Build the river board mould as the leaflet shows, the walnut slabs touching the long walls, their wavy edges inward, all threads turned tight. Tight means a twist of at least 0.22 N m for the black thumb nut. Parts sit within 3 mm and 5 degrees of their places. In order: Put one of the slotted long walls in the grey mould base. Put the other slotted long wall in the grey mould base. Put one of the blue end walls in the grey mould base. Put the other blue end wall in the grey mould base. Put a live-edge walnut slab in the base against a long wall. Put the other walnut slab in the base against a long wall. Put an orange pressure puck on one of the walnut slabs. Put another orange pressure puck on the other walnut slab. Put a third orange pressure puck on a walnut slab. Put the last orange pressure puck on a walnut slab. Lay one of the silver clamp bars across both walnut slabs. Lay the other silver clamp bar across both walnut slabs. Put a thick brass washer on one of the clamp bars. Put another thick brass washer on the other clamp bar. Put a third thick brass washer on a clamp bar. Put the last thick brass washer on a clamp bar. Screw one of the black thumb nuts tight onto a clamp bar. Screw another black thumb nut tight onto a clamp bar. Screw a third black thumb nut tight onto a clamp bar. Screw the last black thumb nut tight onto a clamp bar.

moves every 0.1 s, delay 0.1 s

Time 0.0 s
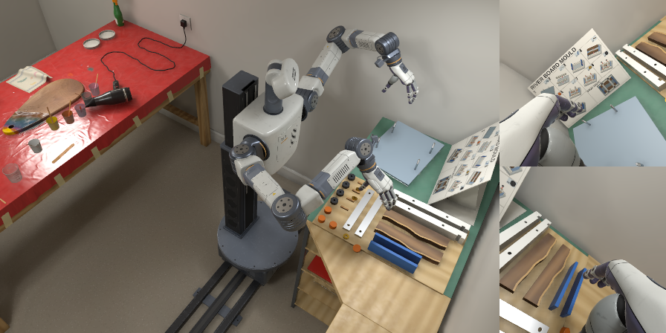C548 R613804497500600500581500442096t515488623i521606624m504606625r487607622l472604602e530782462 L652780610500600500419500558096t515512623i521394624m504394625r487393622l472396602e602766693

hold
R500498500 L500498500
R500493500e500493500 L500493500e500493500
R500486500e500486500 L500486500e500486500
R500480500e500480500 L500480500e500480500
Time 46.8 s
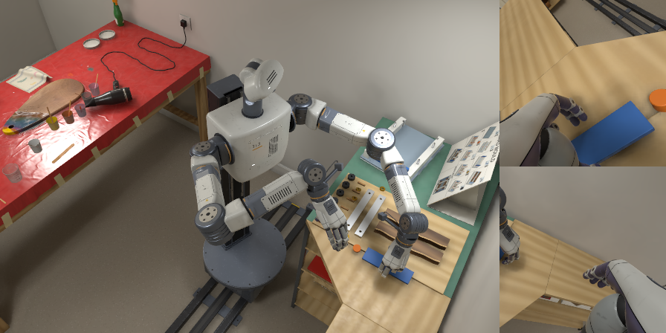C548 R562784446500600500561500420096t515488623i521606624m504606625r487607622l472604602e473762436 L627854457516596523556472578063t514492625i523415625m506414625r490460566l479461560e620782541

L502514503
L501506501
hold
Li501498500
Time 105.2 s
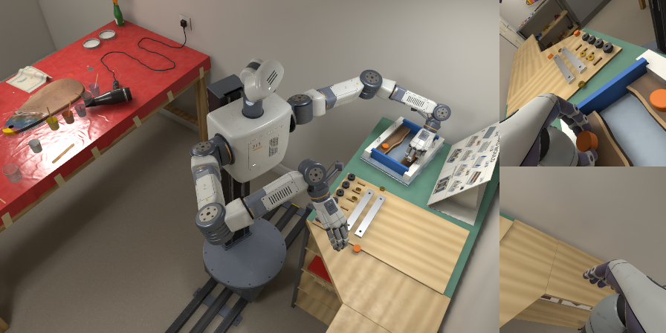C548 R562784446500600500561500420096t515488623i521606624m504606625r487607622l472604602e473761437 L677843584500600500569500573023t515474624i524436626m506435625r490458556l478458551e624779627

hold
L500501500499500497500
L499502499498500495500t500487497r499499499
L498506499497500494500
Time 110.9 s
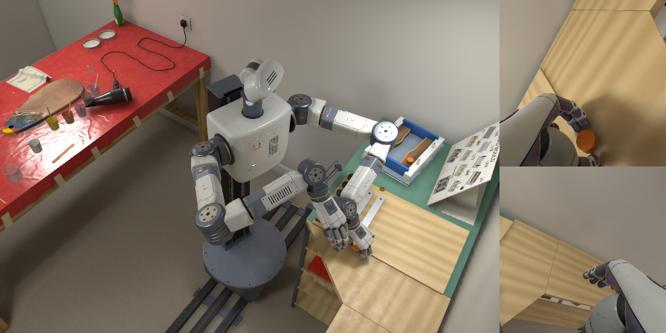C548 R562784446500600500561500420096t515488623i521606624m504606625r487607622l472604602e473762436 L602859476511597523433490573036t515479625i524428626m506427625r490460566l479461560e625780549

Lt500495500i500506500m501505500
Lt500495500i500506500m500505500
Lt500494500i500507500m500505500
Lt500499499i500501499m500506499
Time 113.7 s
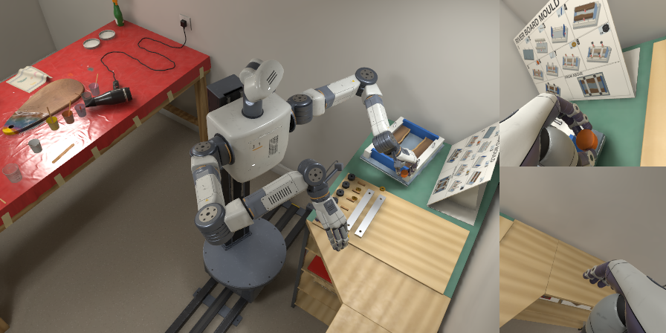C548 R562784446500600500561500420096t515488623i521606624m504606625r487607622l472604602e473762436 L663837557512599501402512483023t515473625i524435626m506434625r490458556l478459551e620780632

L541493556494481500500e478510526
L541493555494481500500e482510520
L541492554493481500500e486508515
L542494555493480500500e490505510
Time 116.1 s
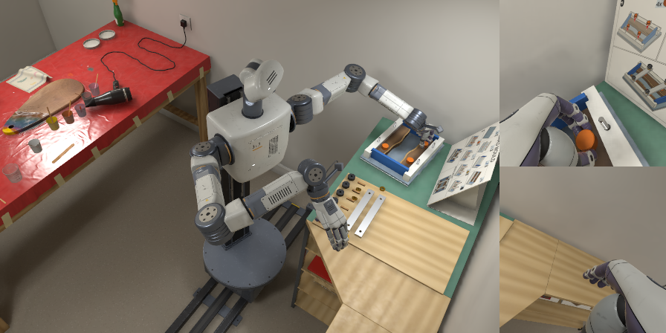C548 R562784446500600500561500420096t515488623i521606624m504606625r487607622l472604602e473762436 L701849609514598488431501428024t515474625i524435626m506435625r490458556l478459551e611784645

Lt500503500i500497500m500497500
L501499500t500505500i500495500m500495500
L500496500t500509499i500490499m500489500r500500503l500501501
L499487499t500506499m500492500r500501504l501502505
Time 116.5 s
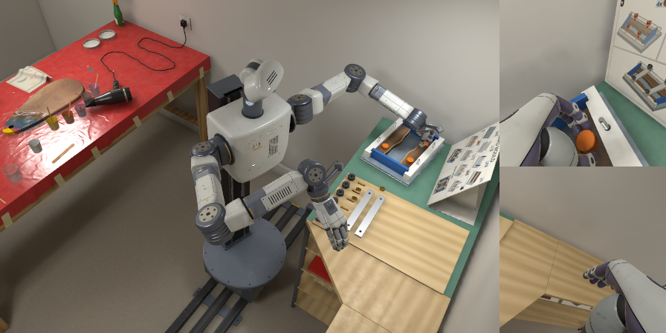C548 R562784446500600500561500420096t515488623i521606624m504606625r487607622l472604602e473762436 L701849609514598488431501428032t514478625i524431626m506431625r490458556l478459551e611784645

L497478498500503500500t501502500i500495500m500496500r500502507l500501504
L488468490502511499500r500501504l500501503
L477465483503519498500r500500503l500500502
L468474476504525498500r500500502e478510519
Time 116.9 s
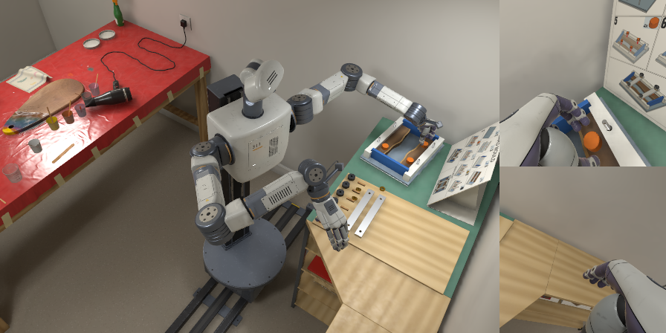C548 R562784446500600500561500420096t515488623i521606624m504606625r487607622l472604602e473762436 L698838607514598489424503435043t515482625i524424626m506424625r490459562l478460556e608785648

L463488472505530498500l501500502e476510519
L462498470505533498500r500500502e476510517
L462503470505533498500l500500502
L462505470505532498500r500501502
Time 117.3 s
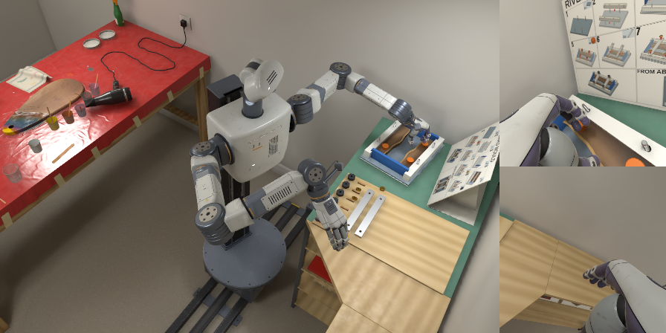C548 R562784446500600500561500420096t515488623i521606624m504606625r487607622l472604602e473761436 L683833595512599490404509472042t515482625i524424626m506424625r490459565l479461558e598789655

L460505470504533499500
L461504470504533499500e484500510
L462504470504532499500e487501508
L461505469504533499500e490499506
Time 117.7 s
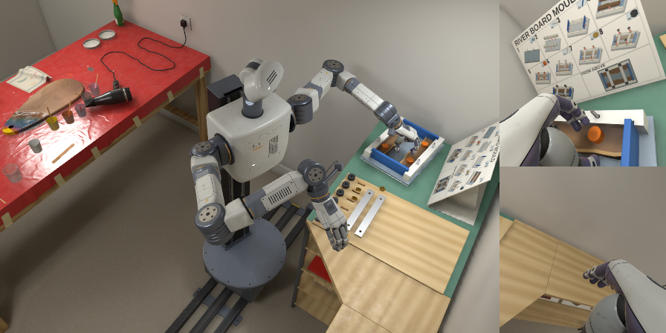C548 R562784446500600500561500420096t515488623i521606624m504606625r487607622l472604602e473762436 L667835583511599492403512519042t515482625i524424626m506424625r490460566l478460559e591789660

L461504469503533499500e493495504
L461505470503533499500e497493502
L462504471504533500500e502493500
L462505470504533500500
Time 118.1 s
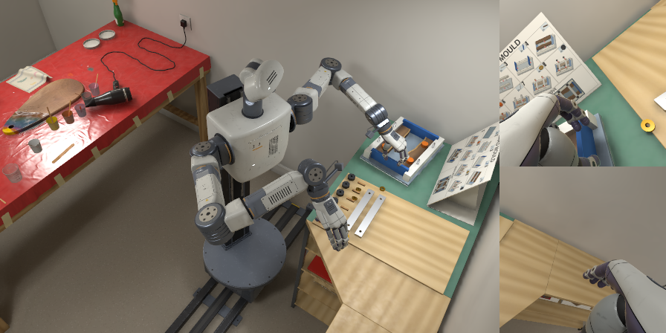C548 R562784446500600500561500420096t515488623i521606624m504606625r487607622l472604602e473762436 L651837570510599493422512562042t515482625i524424626m506424625r490460566l478460559e588787662

L462504470503532500500
L461504470503532500500
L461504469503533500500e519496489
L461505469503533500500
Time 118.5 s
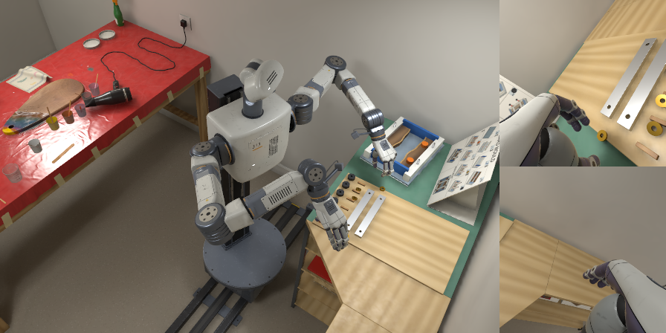C548 R562784446500600500561500420096t515488623i521606624m504606625r487607622l472604602e473762436 L634839558507600495459508591042t515482625i524424626m506424625r490460566l478460559e592783660

L463504470502533500500
L462505470503533500500
L462504470503533500500
L461504470503533501500
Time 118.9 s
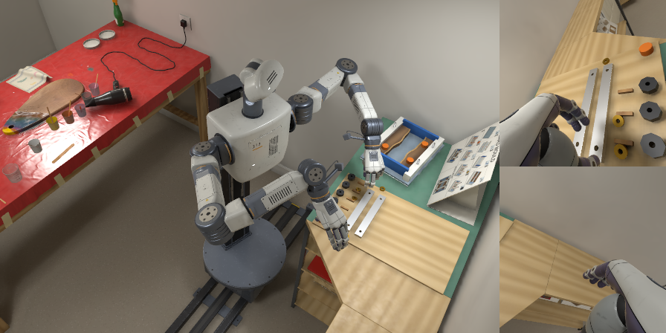C548 R562784446500600500561500420096t515488623i521606624m504606625r487607622l472604602e473762436 L619840545506600496505504600042t515482625i524424626m506424625r490460566l478460559e603782652

L462504470502532501500
L462504470502532501500
L461504470502533501500
L461504470502533501500
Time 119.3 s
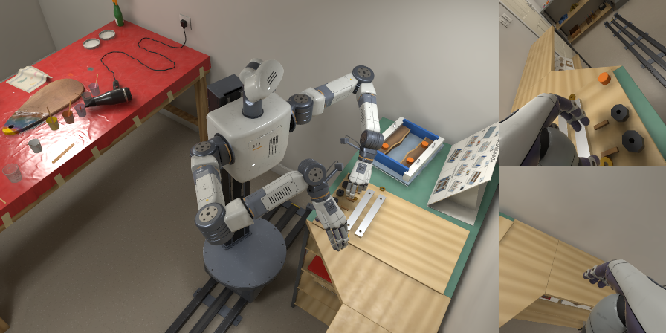C548 R562784446500600500561500420096t515488623i521606624m504606625r487607622l472604602e473762436 L602842533504600498550500587042t515482625i524424626m506424625r490460566l478460559e618780637

Re499500500 L462504470502532501500e529496438
L461504470501533501500e525495433
L462504470501533501500
L463505472501530501500
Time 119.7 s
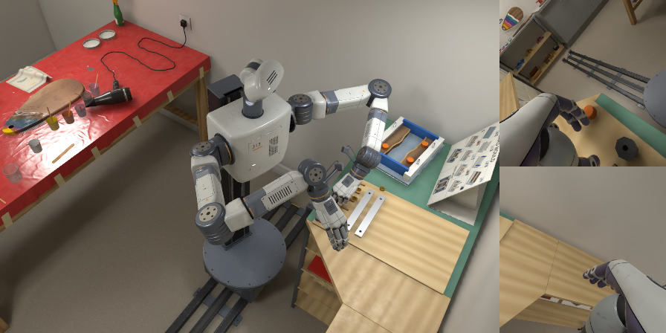C548 R562784446500600500561500420096t515488623i521606624m504606625r487607622l472604602e473761437 L586844520502600499584499554042t515482625i524424626m506424625r490460566l478460559e630779611

L466507474501528501500
L475509480501522501500
L483510486500515501500
L492507494500507500500
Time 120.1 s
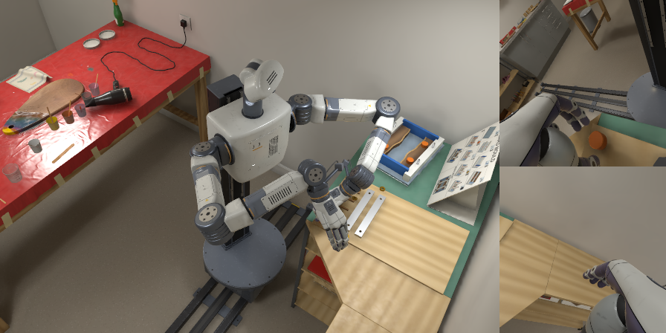C548 R562784446500600500561500420096t515488623i521606624m504606625r487607622l472604602e473761437 L574847510500600500598500520042t515482625i524424626m506424625r490460566l478460559e634781585

hold
hold
hold
L499509501e500500499
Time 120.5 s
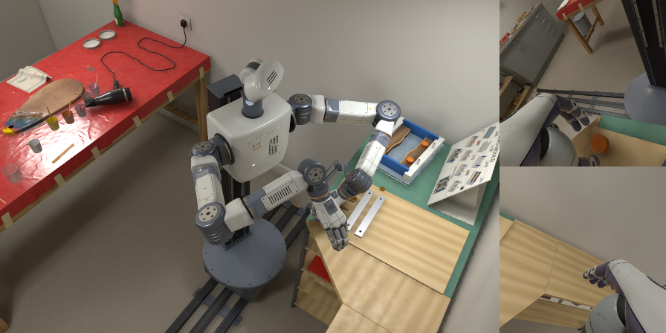C548 R562784446500600500561500420096t515488623i521606624m504606625r487607622l472604602e473761437 L573848510500600500599500516042t515482625i524424626m506424625r490460566l478460559e634782580

L498518502500500501500
L499523502
L500523501
L500514500
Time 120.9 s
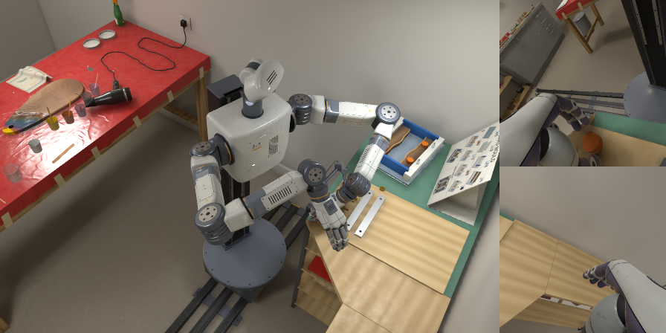C548 R562784446500600500561500420096t515488623i521606624m504606625r487607622l472604602e473761437 L572855510500600500599500516042t515482625i524424626m506424625r490460566l478460559e633784580

L500505500
hold
hold
Lt500494499i500506499m500505500
L500500500
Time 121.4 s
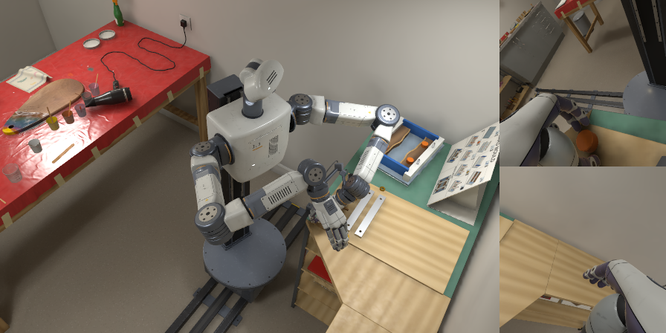C548 R562784446500600500561500420096t515488623i521606624m504606625r487607622l472604602e473761437 L572858510500600500599500516042t515482625i524424626m506425625r490460566l478460559e633786580

Lt500494500i500506500m500505500
Li500504500m500505500
Lt500497500i500504500m500505500
Lt499496500i499505500m500505500
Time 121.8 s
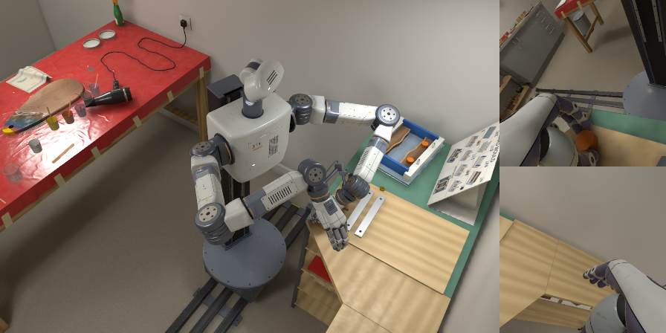C548 R562784446500600500561500420096t515488623i521606624m504606625r487607622l472604602e473761437 L572858510500600500599500516028t516475625i524432625m506432625r490460566l478460559e633786580

Lt499495500m500505500
Lt500499500i500499500m500501500
Lt501495498i500501499m500502499r500499499
Lt501490497i500503499m500504498r500500497l501500498
